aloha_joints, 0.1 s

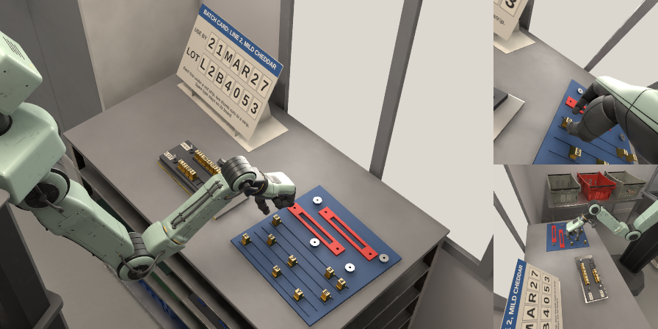R joints 41 16 111 5 -90 -6, 533 -338 866, 0 0 -100, 85 -53 0, 9, tips 19 36 148, 21 77 150, 8 52 89, -13 48 79. Torso joints 587. Camera -517 -743 2249, 62 28 -73, 42 -91 0
[0.707, 0.282, 1.934, 0.088, -1.579, -0.113, 0.08, 0.019, 0.036, 0.148, 0.021, 0.077, 0.150, 0.008, 0.052, 0.089, -0.013, 0.048, 0.079, 0.587]

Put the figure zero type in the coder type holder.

[0.722, 0.270, 1.900, 0.091, -1.526, -0.129, 0.07, 0.019, 0.036, 0.148, 0.021, 0.076, 0.150, 0.008, 0.052, 0.090, -0.013, 0.048, 0.079, 0.587]
